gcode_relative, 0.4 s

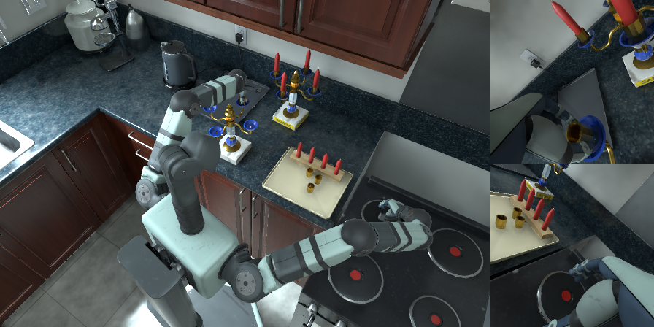R 580 -365 150, -12 23 -97, 90 44 0, 74, tips 12 -4 104, 20 83 105, 5 83 105, -8 34 55. L 633 349 241, -1 1 -100, -77 -63 0, 14, tips 13 -20 105, 13 -56 106, 5 -37 59, -8 -35 52. Base. Camera -175 -429 1212, 45 43 -78, 68 -74 -1

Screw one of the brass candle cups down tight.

T1 G91 G1 X0.0 Y0.0 Z0.0 A0.0 B0.0 C0.0 S74.4
T2 G91 G1 X0.0 Y0.0 Z0.0 A0.0 B0.0 C0.0 S0.2
T2 M100 (thumb) -4.2 -2.6 0.2
T2 M100 (index) 4.4 1.2 -0.7
